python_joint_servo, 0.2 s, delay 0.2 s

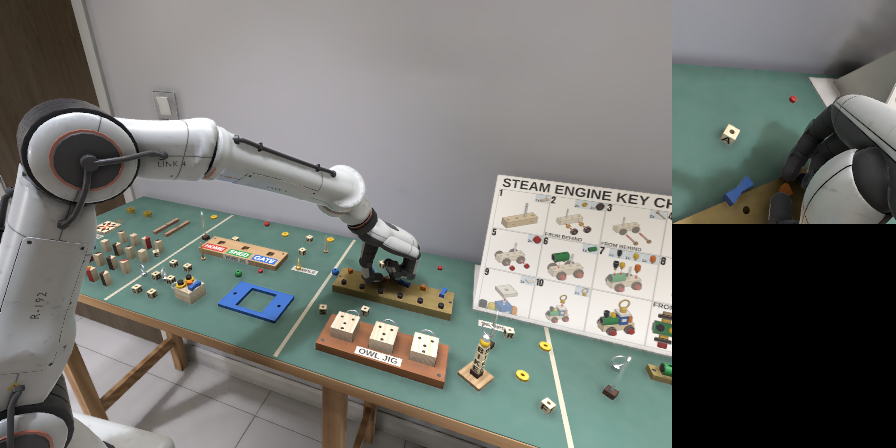R joints 36 20 96 -35 37 30, 590 -423 19, 0 0 -100, 53 -85 0, 5, tips 25 48 154, 25 87 157, 9 62 105, -14 57 94, -30 56 85. Torso joints 364. Camera -124 -455 530, 87 19 -45, 23 -97 2
arm.servo_j([0.629, 0.348, 1.674, -0.607, 0.638, 0.530])
arm.gripper.move(0.005)
arm.move_thumb(0.025, 0.048, 0.154)
arm.move_index(0.025, 0.087, 0.157)
arm.move_middle(0.009, 0.062, 0.105)
arm.move_ring(-0.014, 0.057, 0.094)
arm.move_little(-0.030, 0.056, 0.085)
torso.move(0.364)

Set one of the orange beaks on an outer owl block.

arm.gripper.move(0.000)
arm.move_thumb(0.025, 0.052, 0.154)
arm.move_index(0.026, 0.079, 0.157)
arm.move_middle(0.009, 0.061, 0.105)
arm.move_little(-0.030, 0.056, 0.084)
